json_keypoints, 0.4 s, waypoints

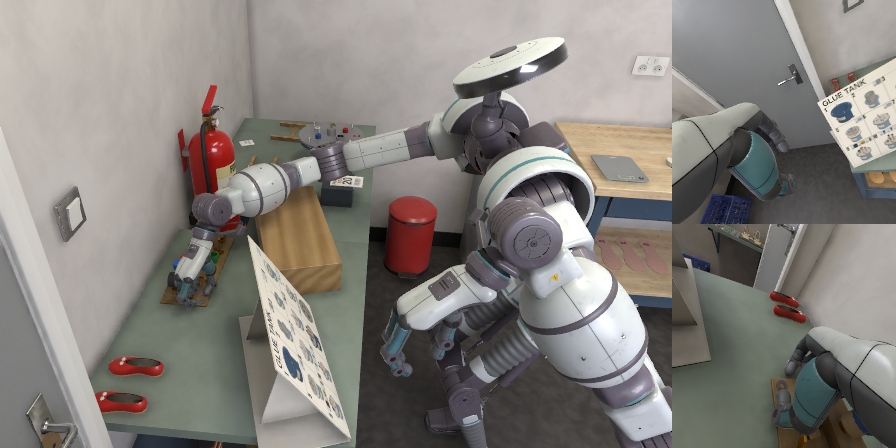R 871 41 11, -6 10 -99, 60 80 5, 15, tips 24 34 133, 26 83 135, 8 54 93. L 417 593 383, 0 0 -100, -97 -26 0, 40, tips 21 -27 153, 30 -88 155, 6 -88 154. Base. Camera 605 1150 1006, -7 -83 -56, -100 7 3
{"right": {"points": [878.7, 28.7, 130.5, 861.1, 27.4, 10.5, 881.9, 55.0, 12.2], "thumb": [24.4, 33.5, 133.4], "index": [25.8, 82.6, 134.9], "middle": [8.0, 54.4, 92.6]}, "left": {"points": [417.1, 592.9, 502.7, 388.1, 585.4, 382.7, 446.4, 600.8, 382.7], "thumb": [21.1, -27.5, 153.2], "index": [29.7, -88.3, 154.5], "middle": [6.0, -88.1, 154.3]}, "base": [0.0, 0.0, 0.000]}

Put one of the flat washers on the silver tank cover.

{"right": {"points": [878.7, 28.6, 122.7, 861.0, 27.1, 2.8, 881.8, 54.8, 4.4], "thumb": [24.3, 33.8, 133.4], "index": [25.4, 82.2, 135.2], "middle": [8.2, 54.0, 92.3]}, "left": {"points": [417.7, 593.2, 503.4, 387.9, 585.2, 383.5, 446.4, 601.0, 383.3], "thumb": [21.1, -26.0, 153.2], "index": [29.7, -88.4, 154.6]}, "base": [0.1, 0.5, 0.000]}
